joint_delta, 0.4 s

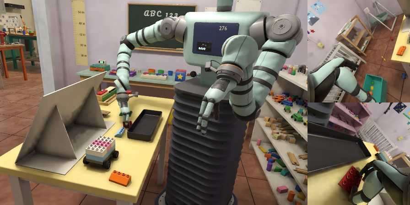R joints 2 77 -50 112 67 -17 -13, 279 -320 9, 0 0 -100, 66 76 0, 20, tips 14 16 90, 14 60 91, 5 37 62. L joints 28 -6 2 122 41 -136 52, 471 172 243, 0 0 -100, -100 0 0, 81, tips 13 10 103, 18 -89 104, 3 -90 105. Torso joints 277. Base. Camera 938 341 457, -75 -57 -33, -61 79 5

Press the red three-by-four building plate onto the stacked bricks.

R498505503506500499504514t499489505i498514506m500500500 B500500500
